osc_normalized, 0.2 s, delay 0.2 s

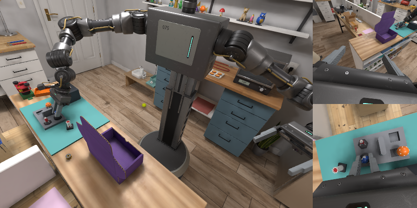R 593 -393 937, 47 -7 -88, -15 -99 0, 23. L 401 494 1155, 68 -60 -41, -71 -68 -17, 110. Base. Camera 816 312 1510, -68 -37 -63, -54 83 9

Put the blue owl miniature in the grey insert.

[0.000, 0.000, 0.000, 0.000, 0.000, 0.000, 0.62, 0.000, 0.000, 0.000, 0.000, 0.000, 0.000, -1.00, 0.000, 0.000, 0.000]
